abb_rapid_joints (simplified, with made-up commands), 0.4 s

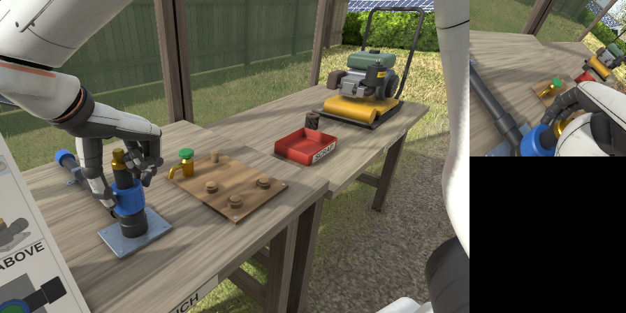R joints -42 15 103 -63 81 85, 538 256 116, -1 -1 -100, 66 -75 0, 60, tips 21 26 177, 33 107 178, 9 107 178, -14 56 92, -31 56 83. Torso joints 398. Base. Camera 41 266 427, 79 -39 -48, -44 -90 0
MoveAbsJ [-42.3,15.1,103.4,-63.4,81.3,84.9], v10, fine, tool0;
g_MoveTo 60.3;
Set_thumb [21.4,25.5,177.0];
Set_index [33.5,107.0,178.0];
Set_middle [8.7,107.2,178.1];
Set_ring [-13.5,55.9,91.6];
Set_little [-30.5,55.6,82.9];
Set_torso [397.6];
Set_base [0.0,0.0,0.0];

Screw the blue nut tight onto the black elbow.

MoveAbsJ [-36.6,2.7,118.8,-54.6,44.8,62.2], v200, fine, tool0;
g_MoveTo 60.0;
Set_thumb [21.6,25.1,177.1];
Set_index [33.4,106.9,178.0];
Set_middle [8.6,107.1,178.1];
Set_ring [-14.1,56.7,93.7];
Set_little [-29.5,55.6,84.7];
Set_base [-0.1,0.0,0.0];
